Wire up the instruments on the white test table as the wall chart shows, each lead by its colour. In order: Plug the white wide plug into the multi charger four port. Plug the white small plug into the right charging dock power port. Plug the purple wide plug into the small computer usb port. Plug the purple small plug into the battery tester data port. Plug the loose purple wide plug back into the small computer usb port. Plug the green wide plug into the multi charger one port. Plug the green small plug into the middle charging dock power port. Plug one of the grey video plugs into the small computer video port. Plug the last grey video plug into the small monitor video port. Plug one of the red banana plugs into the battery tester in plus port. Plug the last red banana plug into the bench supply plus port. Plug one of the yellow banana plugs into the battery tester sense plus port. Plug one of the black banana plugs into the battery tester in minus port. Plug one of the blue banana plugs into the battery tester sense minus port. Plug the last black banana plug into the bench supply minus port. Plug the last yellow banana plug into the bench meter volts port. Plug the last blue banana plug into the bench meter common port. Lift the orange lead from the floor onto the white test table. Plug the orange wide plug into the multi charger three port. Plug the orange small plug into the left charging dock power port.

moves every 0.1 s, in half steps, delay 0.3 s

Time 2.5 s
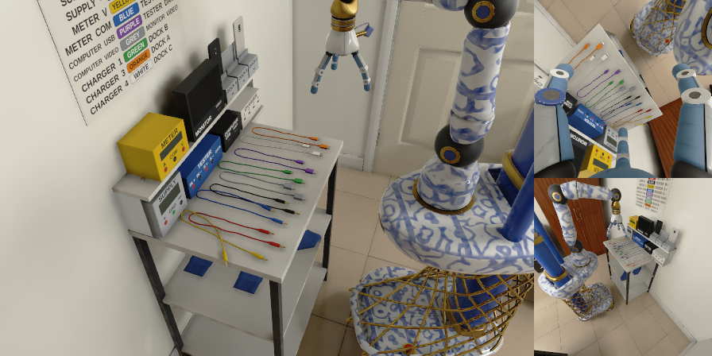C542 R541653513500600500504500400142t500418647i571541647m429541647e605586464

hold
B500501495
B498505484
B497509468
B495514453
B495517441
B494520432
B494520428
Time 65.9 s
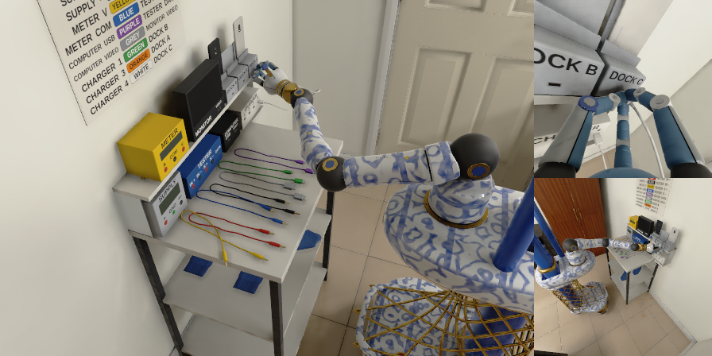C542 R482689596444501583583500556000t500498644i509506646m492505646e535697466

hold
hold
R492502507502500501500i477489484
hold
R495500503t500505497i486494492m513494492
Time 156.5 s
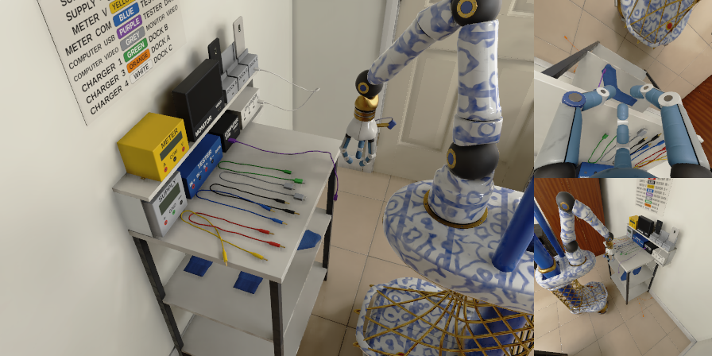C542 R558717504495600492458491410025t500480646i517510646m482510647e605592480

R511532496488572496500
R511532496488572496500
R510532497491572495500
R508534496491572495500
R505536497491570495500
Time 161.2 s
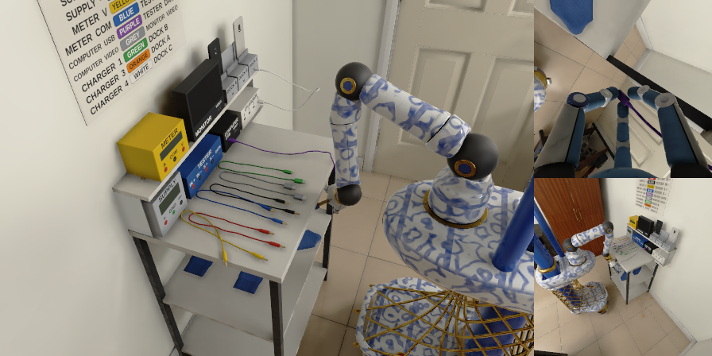C542 R545769514497574567518435574015t500484646i513508647m487508647e548644495

Rt500501499i495498498m505498498
Rt500503497i490494496m510494496
Rt500503497
Ri492497496m509496496
Rm509498496
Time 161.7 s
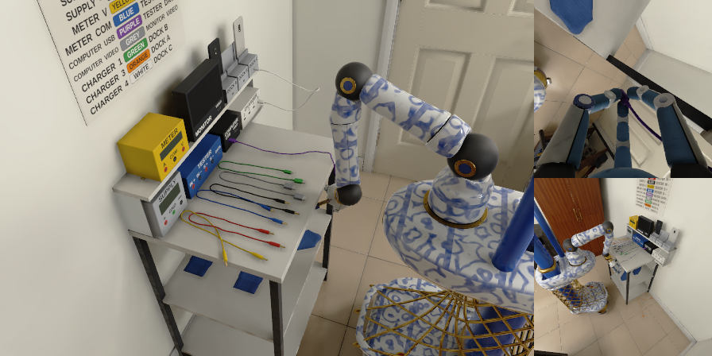C542 R546769515497574567518435574010t500489646i513507647m488507647e548644495

hold
hold
R509494495502506504500t500504498i490497495m510496495e503500505
R523486487505512507500t500508496i485494492m515493492e502502504
R544472476511520512500t500509495i484493491m516492490
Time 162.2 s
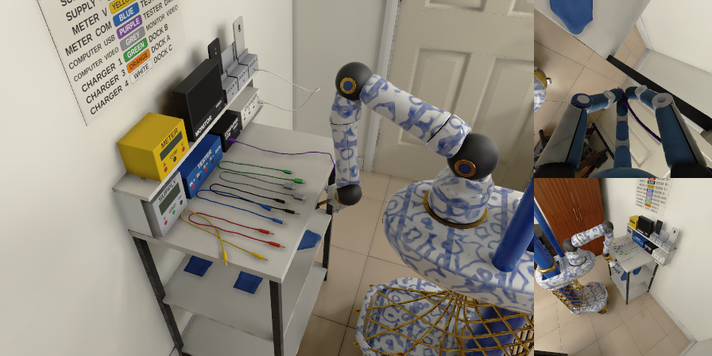C542 R545769515497574567518435574008t500489645i512505647m488505647e548644495

R559460468519528518500t500508496m517493490
R564448461523534523500
R561440462524538527500i484493491
R553428466528544532500
R542418472530550536500t500508496i484493491m516493491e497480482
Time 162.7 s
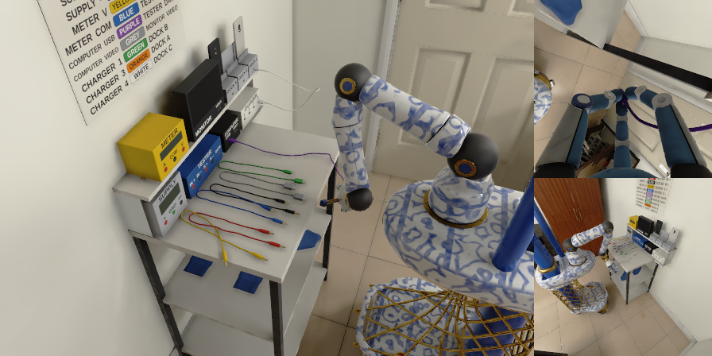C542 R554763510500569572533432565007t500490645i512505646m489504646e548644494

R523408480529552541500e509458482
R502402488531550545500e518438481
R480400497529546551500e528426474
R460404502526540557500e537418476
R444410509523532561500e546418475
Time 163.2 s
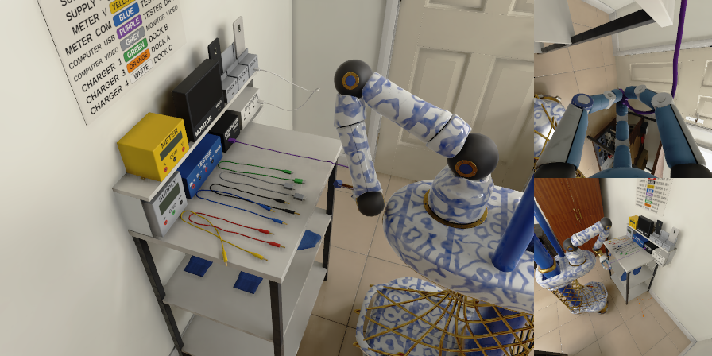C542 R566744502513554583573438529007t500490645i512504646m489504646e547639489

R430418514519524566500e548424475
R414430518512514571500e550432479
R399440524505506573500e550444486
R388456528500500571500e542460495
R379468529495494567500e534474502
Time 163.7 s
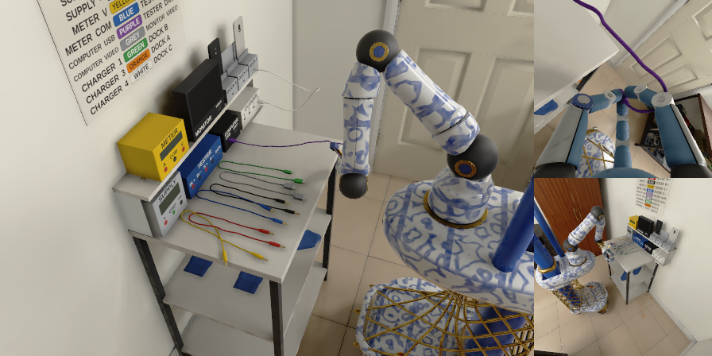C542 R555720503516546587598482492007t500490645i513503646m490505646e557618483

R377480530487488564500e527486511
R376488527483486560500e522494520
R374496527478484557500e516504531
R372506526476480553500e512516540
R374514527473478550500e509526550
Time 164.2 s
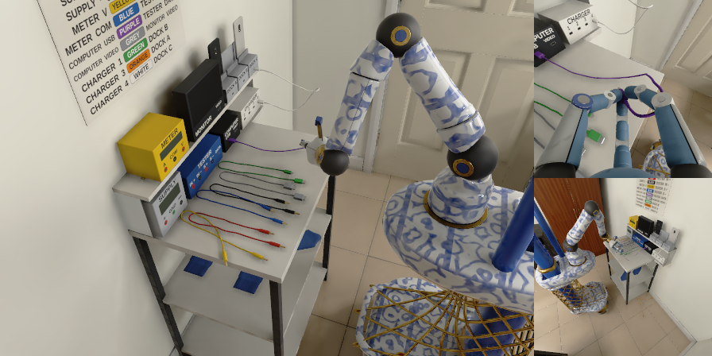C542 R525709510487550586590542489007t500490645i513504646m490504646e568608482

R376520524468476546500
R379526524468472541500
R386532524470470538500
R396540522472468532500
R405544519475468528500
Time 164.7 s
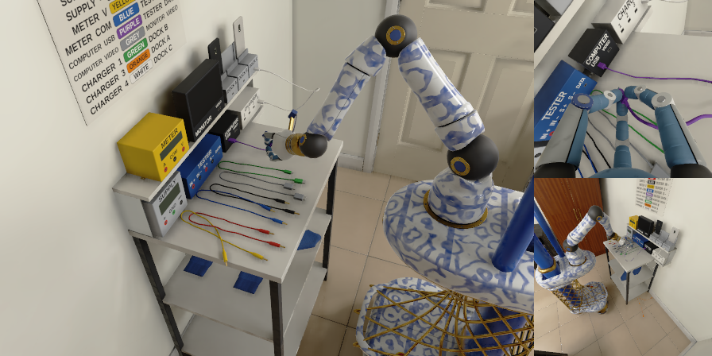C542 R491710516452554569565575486007t500490645i513504646m490504646e569614493

R424542519483472522500
R441536517486476517500
R458526510493482512500
R477516507497488508500
R490508503
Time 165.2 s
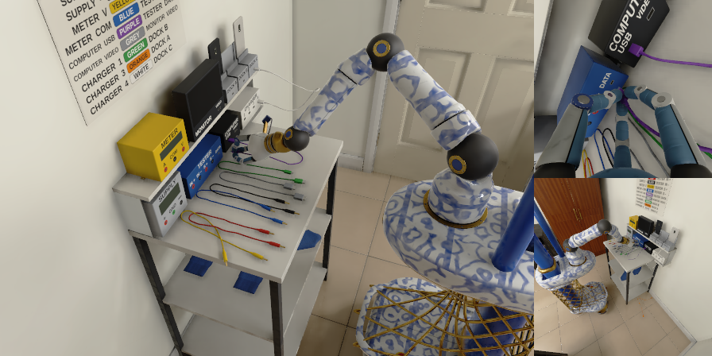C542 R462720522424551540547586481007t500490645i513504646m490504646e569632509

hold
R498502499499498502500
hold
R500500500
R500500500502500501500
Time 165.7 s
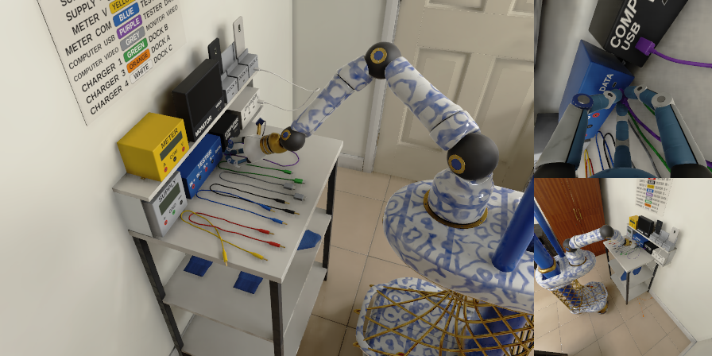C542 R458723523419548534545588482007t500490645i513504646m490504646e570640514

R494502501501502506500
R487504500500502510500
R484504500498502512500
R486502502498502512500
R490502503499502507500
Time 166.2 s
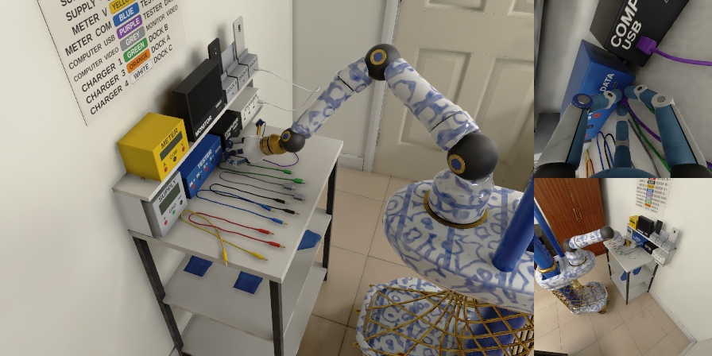C542 R457723523418546534542589481007t500490645i513504646m490504646e570642515

R492502504
R492500504
R492500504
R493500502
hold
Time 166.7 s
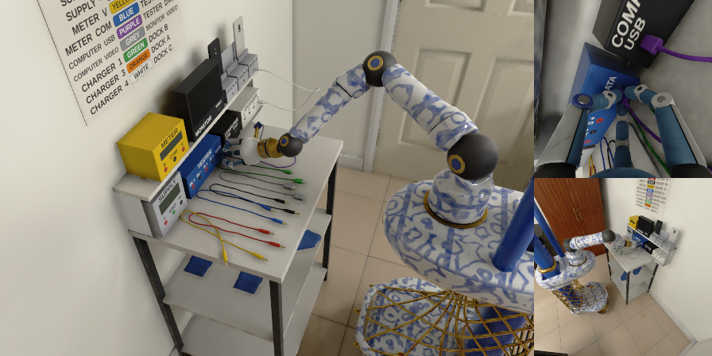C542 R454724523416541535536591480006t500490645i512504646m490504646e569648517

hold
R493498505501502493500t500513493i476489485m522488485
R491494505500502487500t500516490i472486480m527486480
R488494506500502490500t500516490i471486479m527485479
R488498506t500513492i471489480m528485478
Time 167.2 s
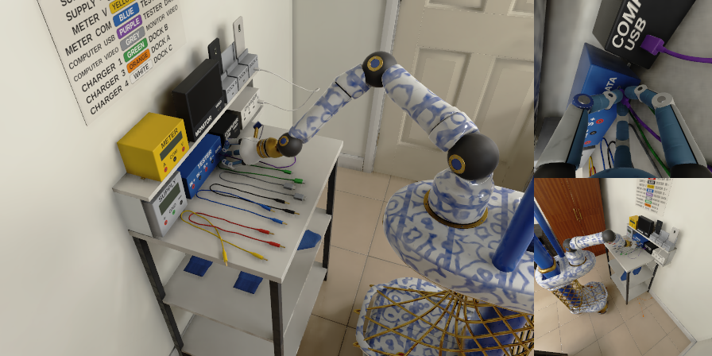C542 R453724524416541535537591480006t500491644i512504646m490505646e569648516

R488500506t500510494i472493481
R485502506i471494481
R487502507t500509495m527485479
Rt500508495i471497482m527487479
Ri471498483m526487480
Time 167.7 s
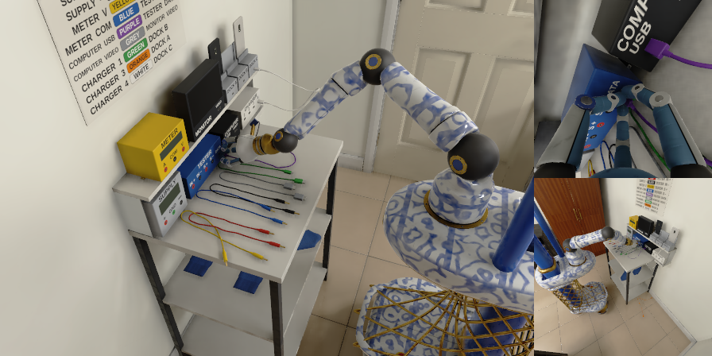C542 R452723524419546536541589480001t500497641i512499645m490505646e566644513

R492502504m525487481
Ri471499483m525486481
R492502504498500493500
R491500505496500489500i470499483
R492498507494500488500i470500483m525486480
R492496507494500488500i473493482m525487481
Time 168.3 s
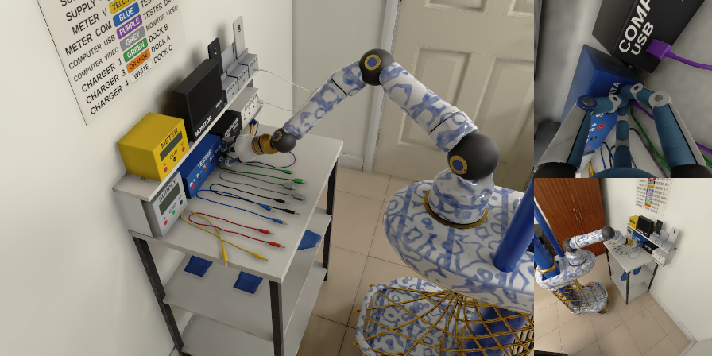C542 R451723524419546536542589480000t500500640i511498644m491503645e565644513

R492496507494500488500
R492496507497500490500
R493496505499500494500
hold
hold
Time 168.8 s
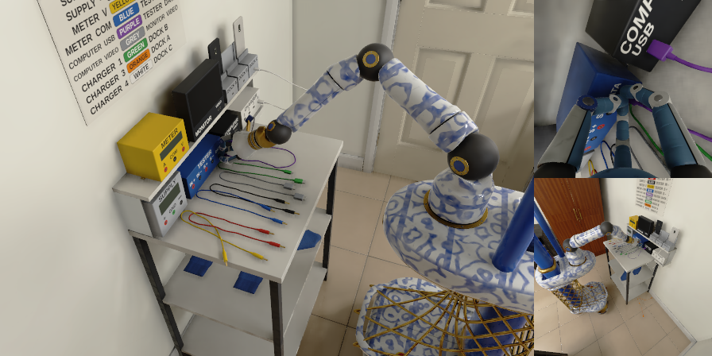C542 R451723524425557533551582476000t500500640i511497644m492504645e563638507

R500498503t500505497i476495485m522488484
R508496499t500501499i480497489m518490488
R525492492t500499501i483500492m515492491
R541488484500498500500t500498501i485502494m512494493
R552486480498486496500t500497502i486503495m510495495
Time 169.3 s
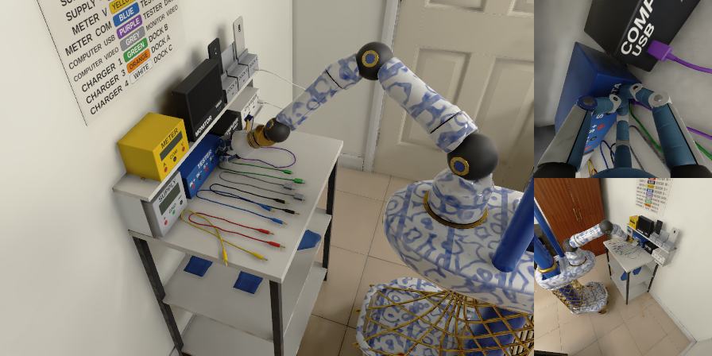C542 R451722524425558533553582476000t500500640i511496644m492504645e562636505

R556484481498472493500i487504495m509496495
R555486485496456492500t500496502i488504496m508496496
R553488488496446489500m507497496
R550490491496442486500t500496502i489504496
R550490491498440486500m506497497
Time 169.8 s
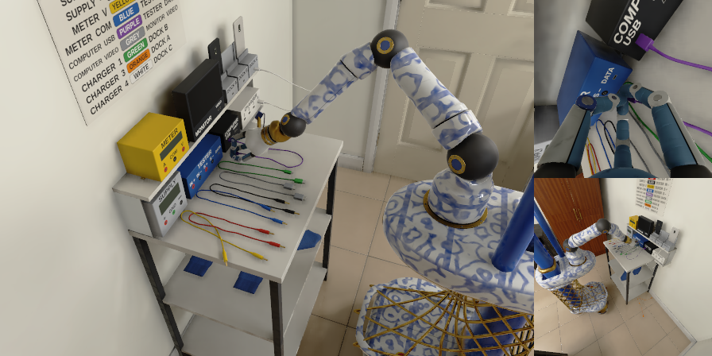C542 R461719521424560526556580481000t500498641i512496645m493503645e571630509

R551492494500440487500t500496502i489504497
R549496496501440486500
R549496496501440486500i490504496
R549498496503440487500i490502496m506498497
R549498496504440488500
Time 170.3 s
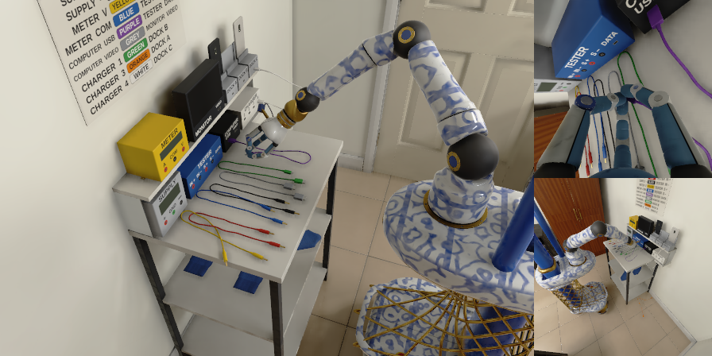C542 R476717517429569484567573515000t500496642i512498646m493503645e586627516

R548500495507442488500
R549502493507442488500
R551504494509440489500
R541502497506450492500
R520500498504474495500
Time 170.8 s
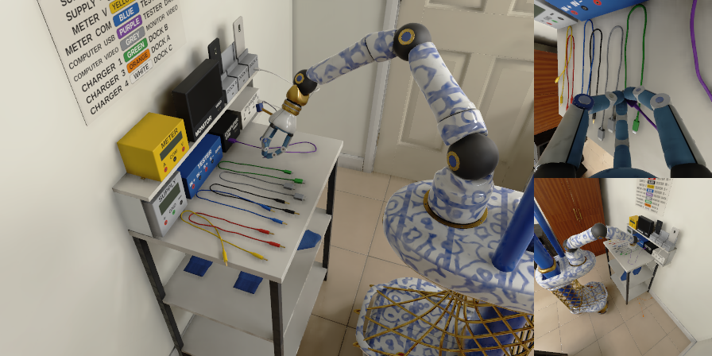C542 R488717515450576459559565549002t500493643i510503646m491502645e588630518

hold
hold
R500500500500500500500t500497502i496500498m503501499
hold
hold
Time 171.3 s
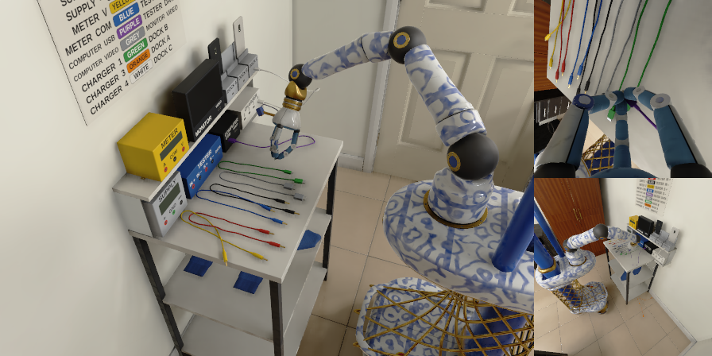C542 R497717514469581450543559568002t500493643i510504646m491502645e585632518

hold
hold
Ri496499498
Rt500502499i493497496m507499497
Rt500503498i492496495m507498496
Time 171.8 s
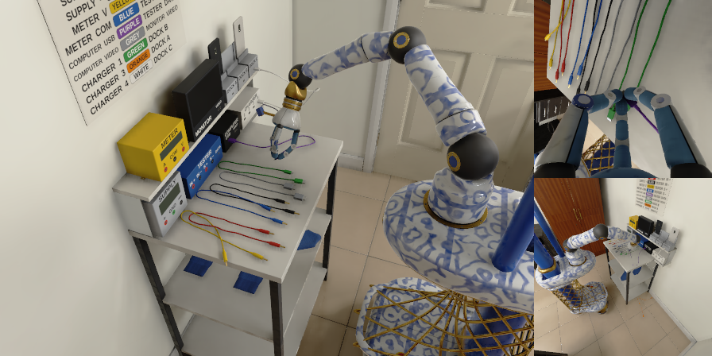C542 R497717514469581450543559568004t500490645i510505646m491503645e585632518

Rm507498497
Rt500502499i492497496
Rt500499501i494499498m504500499
R506500499500494500500t500502499i492497496m506499497
R512500497503488500500t500502499
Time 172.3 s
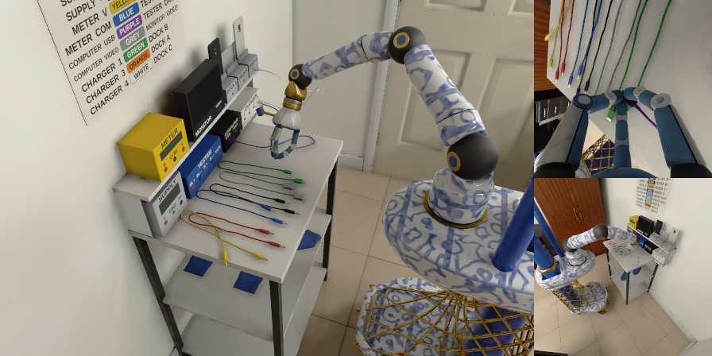C542 R497717514469581450543559568002t500492644i511504646m492502645e585632518

R518500497504482498500
R512500497502486497500
hold
hold
hold
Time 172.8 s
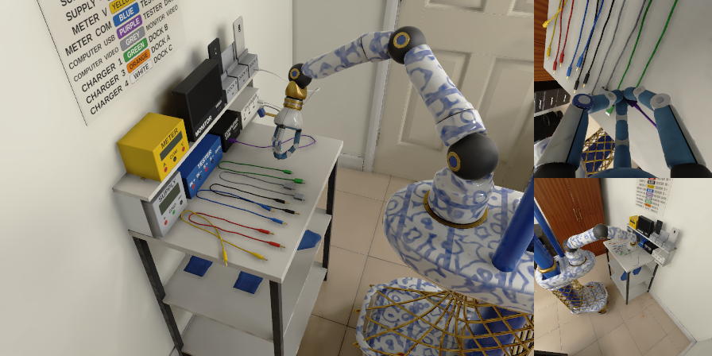C542 R499717514473582449538558572002t500491644i511504646m492502645e585632518

R506500499501494498500
R514500498503486500500
R527502496506472499500
R539504493508458496500
R546508493511450496500
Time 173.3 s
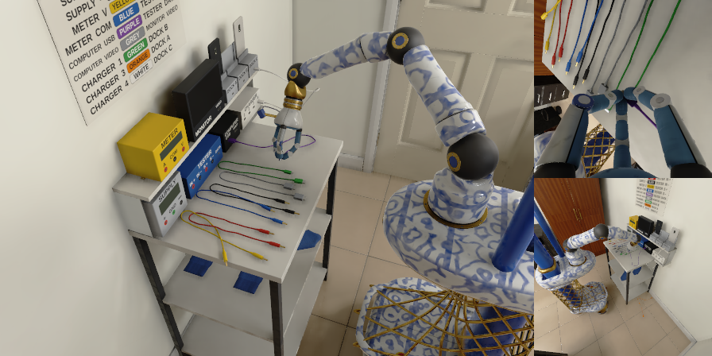C542 R501718514477583448534556575002t500491644i511504646m492502645e584632518

R549508493512446497500
R553508494511444499500
R553510494513444500500e502492497
R552512496513444500500
R552512496512442502500
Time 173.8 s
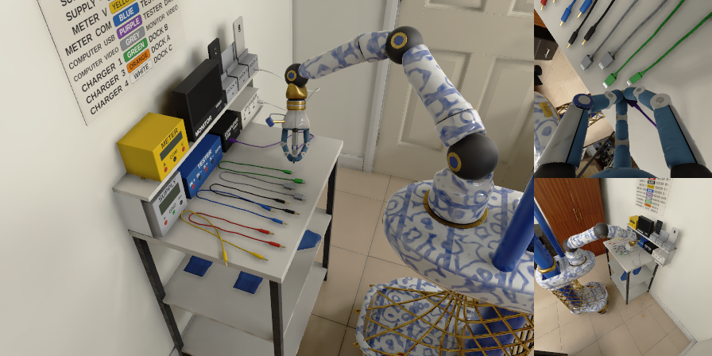C542 R512719512498587451502549587002t500491644i510504646m492502645e583631517

R553512494510444503500
R553512494512444504500
R553512494511444506500
R552514493511444506500e523476493
R553514494509444507500e528478494
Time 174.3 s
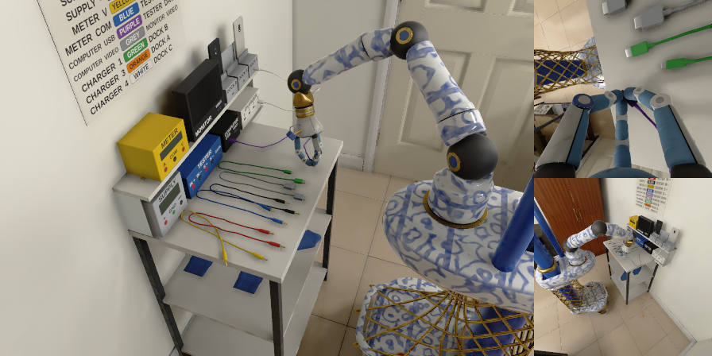C542 R527723511517592465457539581002t500491644i510504646m492502645e585627515

R552514493508446509500e531476494
R553516491505446509500
R554518490505450509500
R554520490503468505500
R551520487502488501500
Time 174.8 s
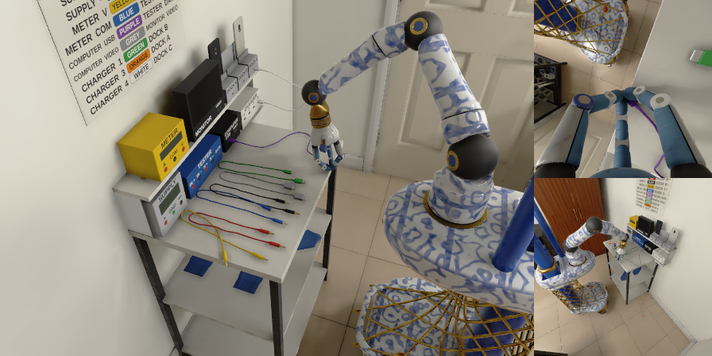C542 R541727510523596485419528552002t500491644i510504646m492502645e592621513

R537516491
R523510493
R511506496
hold
R500500500
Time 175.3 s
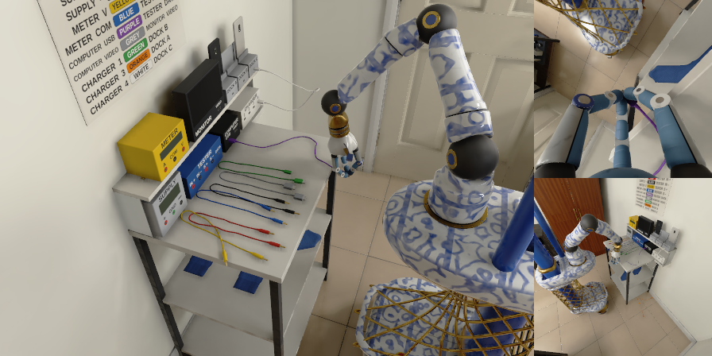C542 R553732508522597491410524536002t500491644i510504646m492502645e598616511

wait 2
Rt500498500i496500497m502501499
R497498500502500501500t500493501i502503499m495505501
R497498500502500504500t500489502i507506500m491508502
R497496500501500506500i507505501m491508502
R494494501504500508500t500495501
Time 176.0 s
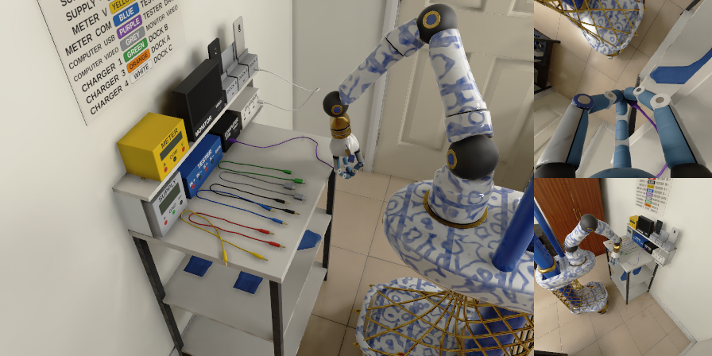C542 R554733508522597491410524536003t500491644i510504646m492502645e599616511

R489494501506500512500e516488492
R486492502508502519500m499500500e522484489
R485490503508502522500
R485488503510502523500
R484490500508502522500
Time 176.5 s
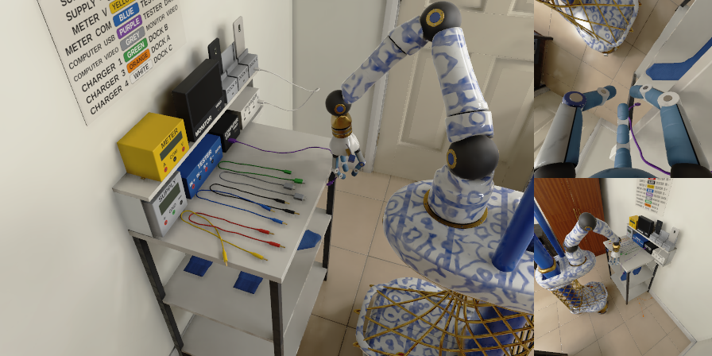C542 R552732508516599494409517537024t500480646i517510647m482511647e601614510

R490492500
R497496500502500504500
hold
hold
R500500500
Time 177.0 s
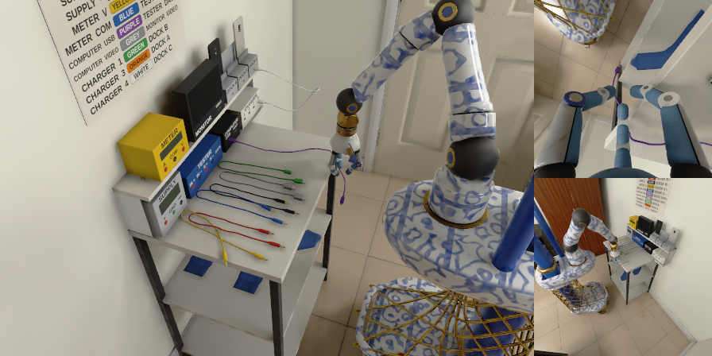C542 R548730509499600501408499539025t500480647i518510647m482510647e605608505

hold
hold
hold
hold
hold
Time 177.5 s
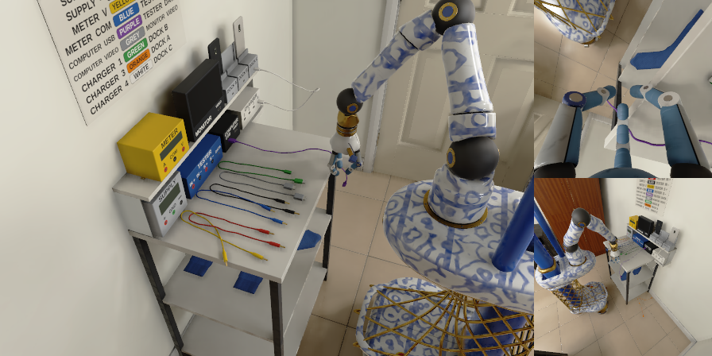C542 R548730509499600501408498539025t500480647i518510647m482510647e605608505

hold
hold
hold
hold
hold
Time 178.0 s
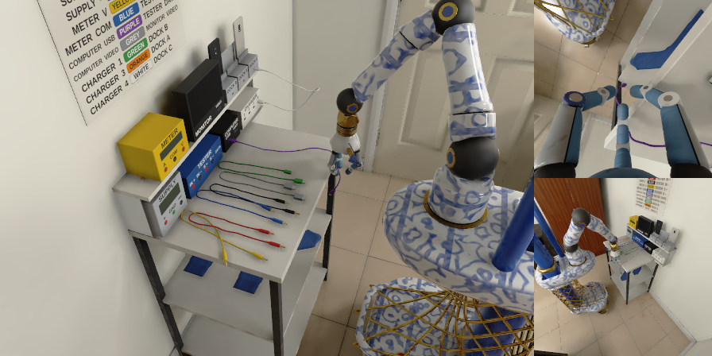C542 R548730509499600501408498539025t500480647i518510647m482510647e605608505

hold
hold
hold
hold
hold
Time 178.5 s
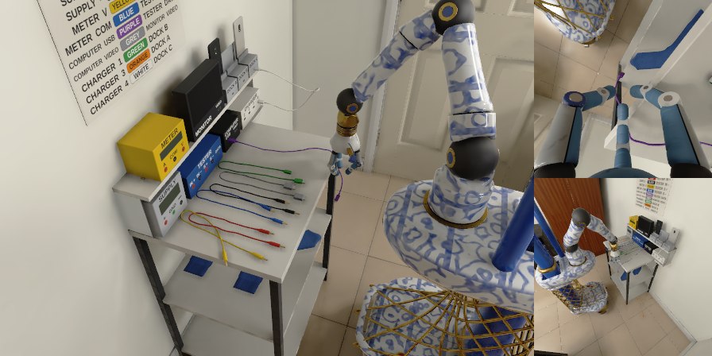C542 R548730509499600501408498539025t500480647i518510647m482510647e605608505

hold
hold
hold
hold
hold
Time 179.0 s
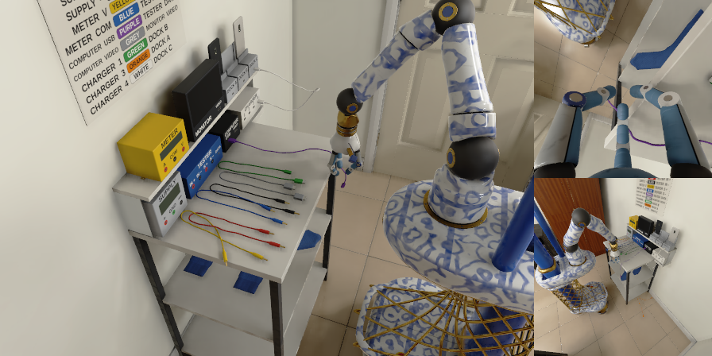C542 R548730509499600501408498539025t500480647i518510647m482510647e605608505

hold
hold
hold
hold
hold
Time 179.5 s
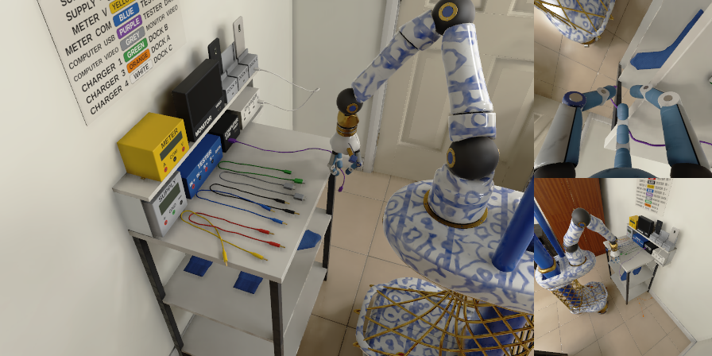C542 R548730509499600501408498539025t500480647i518510647m482510647e605608505

hold
hold
hold
hold
hold
